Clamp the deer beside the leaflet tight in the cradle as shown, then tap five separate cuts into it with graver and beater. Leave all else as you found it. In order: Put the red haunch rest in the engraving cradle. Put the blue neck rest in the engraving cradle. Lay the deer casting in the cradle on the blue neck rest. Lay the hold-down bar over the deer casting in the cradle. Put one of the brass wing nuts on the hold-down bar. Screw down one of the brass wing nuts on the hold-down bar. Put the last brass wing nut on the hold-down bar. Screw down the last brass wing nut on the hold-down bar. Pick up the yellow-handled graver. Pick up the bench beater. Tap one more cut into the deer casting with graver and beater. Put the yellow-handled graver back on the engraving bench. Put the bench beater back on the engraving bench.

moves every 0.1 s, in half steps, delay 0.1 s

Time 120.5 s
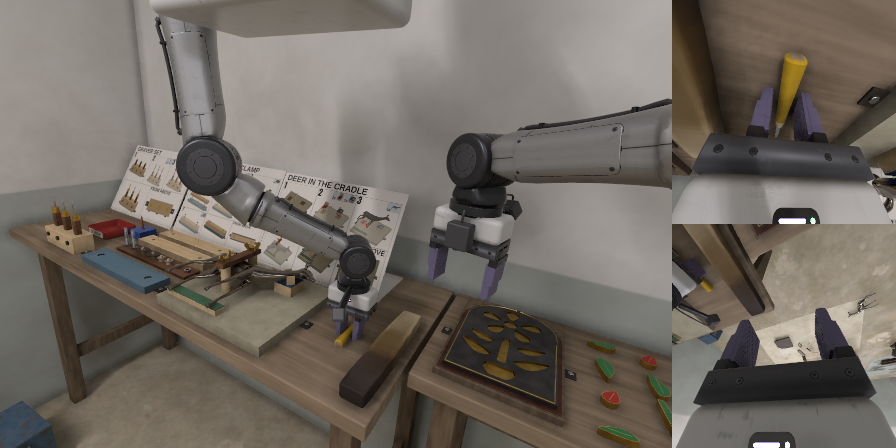C518 R551558368500600500572500431070e580488296 L515615415500600500412500548028e445526412

L500500500
hold
hold
hold
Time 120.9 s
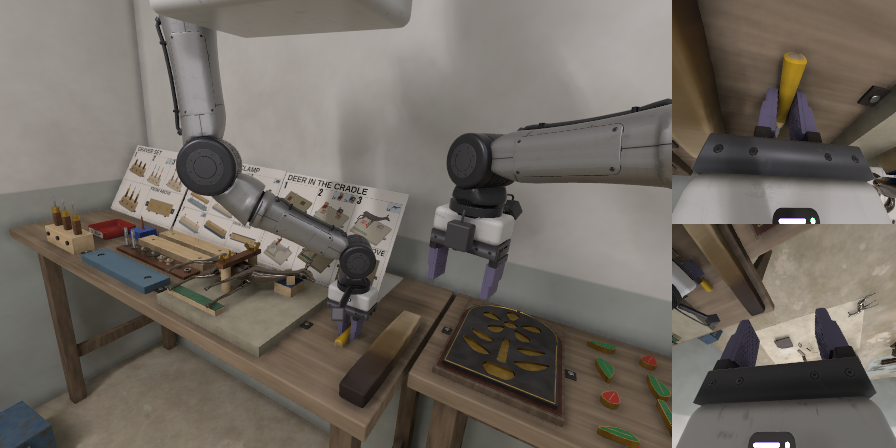C518 R551558368500600500572500431070e580488296 L515615415500600500413500549013e445526412

hold
hold
R487518509500498498500 L500482500e487502505
R470542519502496498500 L500462500500502498500e473502505
R450568531507492495500 L492456503497518494500
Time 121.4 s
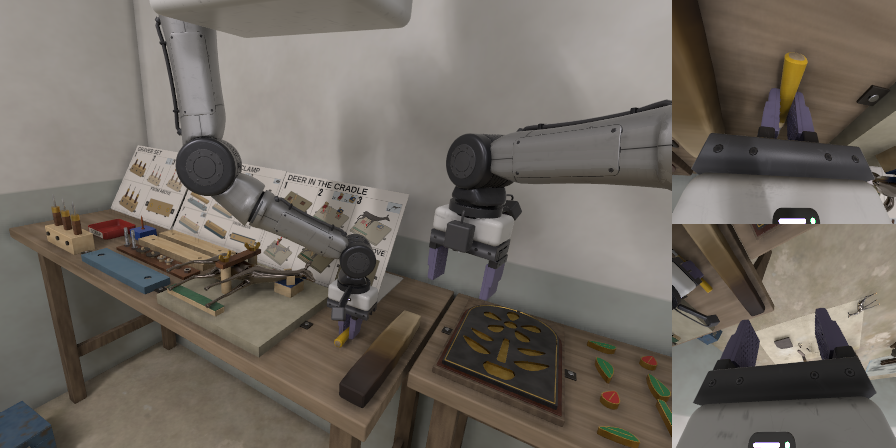C518 R549561369501600500573500431070e577492297 L516612415500600500413500549013e443527412

R440586536511486491500 L485462508495538489500
R433596541515480488500 L470464517496560485500
R435600543517478488500 L453464525496574481500
R437598542515482490500 L442466530500582482500
